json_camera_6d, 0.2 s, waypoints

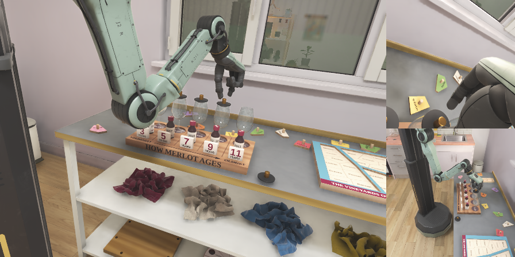R 124 -135 925, -5 91 41, 76 -23 61, 18, tips 19 30 148, 20 82 150, 8 53 87, -13 49 79. Base. Camera 436, 8 -92 -38
{"arm": {"position": [0.124, -0.135, 0.925], "rotation": [-0.649, -0.341, 0.681, 0.760, -0.231, 0.608], "gripper": 0.018, "thumb": [0.019, 0.030, 0.148], "index": [0.020, 0.082, 0.150], "middle": [0.008, 0.053, 0.087], "ring": [-0.013, 0.049, 0.079]}, "base": [0.000, 0.000, 0.000]}

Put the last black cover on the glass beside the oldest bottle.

{"arm": {"position": [0.127, -0.143, 0.910], "rotation": [-0.649, -0.340, 0.681, 0.759, -0.229, 0.609], "gripper": 0.022, "thumb": [0.019, 0.027, 0.148], "index": [0.020, 0.085, 0.149], "middle": [0.008, 0.052, 0.089], "ring": [-0.013, 0.049, 0.079]}, "base": [0.000, 0.000, 0.000]}
